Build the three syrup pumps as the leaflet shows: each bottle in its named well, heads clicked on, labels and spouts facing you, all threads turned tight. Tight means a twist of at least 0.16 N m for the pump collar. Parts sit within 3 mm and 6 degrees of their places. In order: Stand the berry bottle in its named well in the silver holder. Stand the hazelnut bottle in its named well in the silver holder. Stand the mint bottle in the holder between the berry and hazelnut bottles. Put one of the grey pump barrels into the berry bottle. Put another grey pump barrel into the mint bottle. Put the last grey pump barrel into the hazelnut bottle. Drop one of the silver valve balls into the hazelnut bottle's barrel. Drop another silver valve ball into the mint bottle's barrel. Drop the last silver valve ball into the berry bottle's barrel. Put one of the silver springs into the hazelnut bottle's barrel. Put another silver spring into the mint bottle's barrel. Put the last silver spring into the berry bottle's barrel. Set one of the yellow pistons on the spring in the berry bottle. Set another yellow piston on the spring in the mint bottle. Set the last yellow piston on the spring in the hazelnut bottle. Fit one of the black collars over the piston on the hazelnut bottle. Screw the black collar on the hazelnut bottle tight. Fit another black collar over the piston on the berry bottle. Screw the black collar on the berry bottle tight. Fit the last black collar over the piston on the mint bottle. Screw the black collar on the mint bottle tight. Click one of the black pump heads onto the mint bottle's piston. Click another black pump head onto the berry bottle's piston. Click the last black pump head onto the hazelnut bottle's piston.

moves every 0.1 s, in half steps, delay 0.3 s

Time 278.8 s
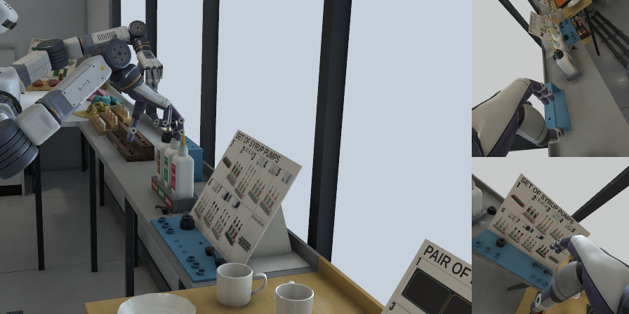C514 R453582630500600500593500538096t515488623i523606624m506606625r490540566l478539559e387576565 L419584835500600500441500581052t515487624i523419626m506419625r490460566l479461559e336555826

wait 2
R502510508500494500500t500508501i500494501m500495500
R507520517500486500500t500517501i500485501m500488500
R511538530500474500500i500486501m500488500
R516550539500466500500t500513500i500489500m500488500
R518558547500460500500i500489500m500488500
R519560549500458500500t499508500i500491500m500488500
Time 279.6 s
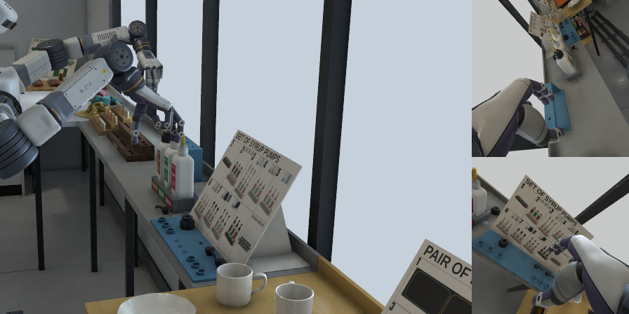C514 R454584632500600500590500543081t515500624i524594626m506598625r490540566l478539559e388577565 L419584835500600500441500581052t515487624i523419626m506419625r490460566l479461559e336555826

R519560549500458500500t500507500i500500499m500499500
R519562549500458500500t500511500i500499500m500499500r500500498l501500498
R519560549502458499500t500501500i500498500m500498500r501500500l501500500
R519562549502456499500t500502500i500494500m500494500r500500499l500500499
R518560547501458498500t500496500i500498500m500496500r500500501l500500501
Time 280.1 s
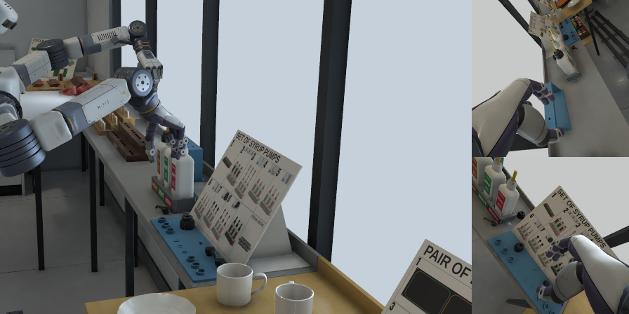C514 R459598644499600500570501571056t515513624i524583625m506585625r490540566l478539559e391576567 L419584835500600500441500581052t515487624i523419626m506419625r490460566l479461559e336555826

R519560549499458498500
R517560549500458500500
R517562549500456500500
R519560549500458500500e550502541
R519560549502458499500e554504546
